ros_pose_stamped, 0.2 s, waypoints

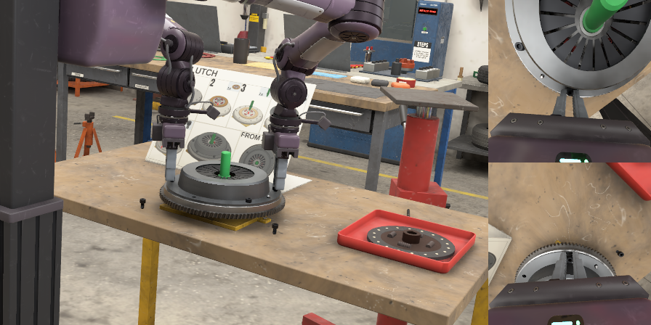R 473 -203 874, 0 0 -100, -75 -66 0, 11. L 345 4 873, 0 0 -100, -76 -66 0, 12. Base. Camera -868 -918 1296, 83 50 -24, 53 -84 9
right_pose: {position: {x: 0.4731, y: -0.2034, z: 0.8742}, orientation: {x: -0.911, y: 0.413, z: 0.000, w: 0.002}}
right_gripper: {position: 0.0114}
left_pose: {position: {x: 0.3454, y: 0.0042, z: 0.8727}, orientation: {x: 0.910, y: -0.415, z: -0.001, w: 0.002}}
left_gripper: {position: 0.0118}
base: {forward: 0.0000, left: 0.0000, turn_left: 0.000}

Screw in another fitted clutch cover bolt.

right_pose: {position: {x: 0.4702, y: -0.2045, z: 0.8742}, orientation: {x: -0.785, y: 0.619, z: 0.000, w: 0.002}}
right_gripper: {position: 0.0000}
left_pose: {position: {x: 0.3486, y: 0.0056, z: 0.8731}, orientation: {x: 0.783, y: -0.621, z: 0.000, w: 0.000}}
left_gripper: {position: 0.0004}
base: {forward: 0.0001, left: 0.0000, turn_left: 0.000}
